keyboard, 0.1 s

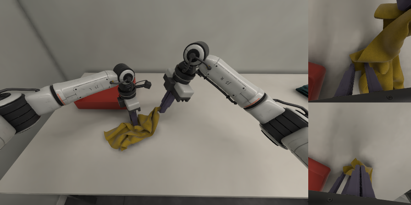R 35 392 351, -34 94 0, 32 12 -94, 2. L -100 490 362, 2 100 -4, 45 -5 -89, 27. Base. Head 0 45. Camera 1305, 0 71 71, 100 0 0

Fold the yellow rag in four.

R> z3 L> x2
